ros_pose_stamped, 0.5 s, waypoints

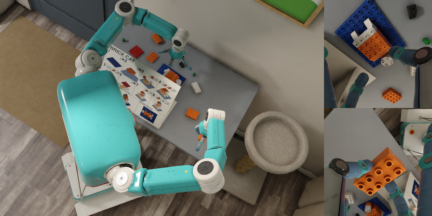R 458 -152 248, 0 -1 -100, -70 71 -1, 25, tips 0 -18 122, 80 0 121, 0 20 123, -77 0 122. L 498 297 161, 0 0 -100, 78 62 0, 42, tips 0 28 123, 92 0 112, 0 -28 123, -96 0 108. Base. Camera -58 -498 1732, 23 33 -92, 93 -35 11
right_pose: {position: {x: 0.4576, y: -0.1525, z: 0.2476}, orientation: {x: -0.378, y: 0.926, z: -0.004, w: 0.001}}
right_gripper: {position: 0.0245}
right_thumb: {thumb_x: 0.0000, thumb_y: -0.0180, thumb_z: 0.1219}
right_index: {index_x: 0.0799, index_y: 0.0000, index_z: 0.1206}
right_middle: {middle_x: 0.0000, middle_y: 0.0200, middle_z: 0.1225}
right_ring: {ring_x: -0.0767, ring_y: 0.0000, ring_z: 0.1216}
left_pose: {position: {x: 0.4978, y: 0.2971, z: 0.1613}, orientation: {x: 0.435, y: 0.900, z: -0.001, w: 0.002}}
left_gripper: {position: 0.0422}
left_thumb: {thumb_x: 0.0000, thumb_y: 0.0278, thumb_z: 0.1232}
left_index: {index_x: 0.0920, index_y: 0.0000, index_z: 0.1122}
left_middle: {middle_x: 0.0000, middle_y: -0.0278, middle_z: 0.1230}
left_ring: {ring_x: -0.0959, ring_y: 0.0000, ring_z: 0.1084}
base: {forward: 0.0000, left: 0.0000, turn_left: 0.000}

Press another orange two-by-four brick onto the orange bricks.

right_pose: {position: {x: 0.4590, y: -0.1515, z: 0.2474}, orientation: {x: -0.382, y: 0.924, z: -0.003, w: 0.000}}
right_gripper: {position: 0.0096}
right_thumb: {thumb_x: 0.0000, thumb_y: 0.0101, thumb_z: 0.1019}
right_index: {index_x: 0.0839, index_y: 0.0000, index_z: 0.1176}
right_middle: {middle_x: 0.0000, middle_y: -0.0209, middle_z: 0.0887}
right_ring: {ring_x: -0.0764, ring_y: 0.0000, ring_z: 0.1217}
left_pose: {position: {x: 0.4983, y: 0.2984, z: 0.1607}, orientation: {x: 0.435, y: 0.900, z: -0.002, w: 0.002}}
left_thumb: {thumb_x: 0.0000, thumb_y: 0.0275, thumb_z: 0.1225}
left_index: {index_x: 0.0959, index_y: 0.0000, index_z: 0.1082}
left_middle: {middle_x: 0.0000, middle_y: -0.0272, middle_z: 0.1230}
left_ring: {ring_x: -0.0958, ring_y: 0.0000, ring_z: 0.1083}
base: {forward: 0.0315, left: -0.0092, turn_left: 0.295}
